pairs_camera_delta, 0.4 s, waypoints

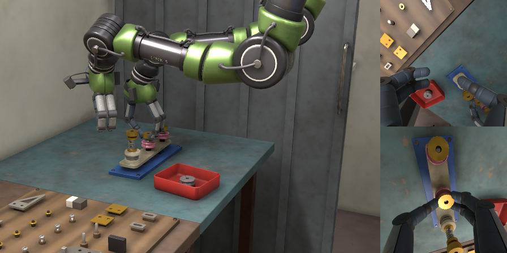R -117 18 1541, 14 96 23, 89 -2 -45, 18, tips 0 -16 142, 12 21 146, -12 19 145. L -204 2 1335, -2 95 30, -32 -29 90, 46, tips 0 32 130, 12 -31 131, -12 -31 131. Base. Camera 560, 2 -95 -30

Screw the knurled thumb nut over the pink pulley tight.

R: position x=+4 y=-1 z=+2 rotation rx=-1.3 ry=+47.7 rz=+14.9 grip=-15 thumb thumb_x=+0 thumb_y=+37 thumb_z=-24 index index_x=+0 index_y=-36 index_z=-19 middle middle_x=+0 middle_y=-34 middle_z=-18 | L: position x=+1 y=+0 z=+0 grip=-1 thumb thumb_x=+0 thumb_y=+0 thumb_z=+0 index index_x=+0 index_y=+0 index_z=+0 middle middle_x=+0 middle_y=+0 middle_z=+0 | base forward=+0 left=+0 turn_left=+0.0
